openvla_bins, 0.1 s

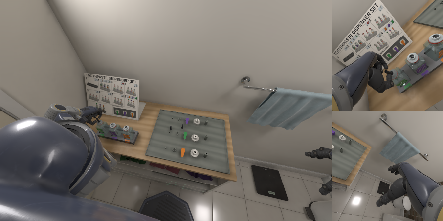R 490 198 401, 0 64 77, 36 -72 60, 96, tips 15 -12 123, 21 106 124, 4 106 125, -13 107 122, -28 104 102. L -419 60 762, 1 61 79, -38 74 -56, 9, tips 17 -29 107, 18 -61 108, 6 -44 69, -10 -41 61, -21 -40 55. Base. Head 26 50. Camera 770, 0 -64 -77

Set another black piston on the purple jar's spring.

128 128 128 128 128 128 255 128 128 128 128 128 128 128 128 128 128 128 128 128 128 128 136 124 123 128 131 131 33 128 128 128 128 128 128 128 127 129 128 128 129 128 128 128 128 128 128 128 128
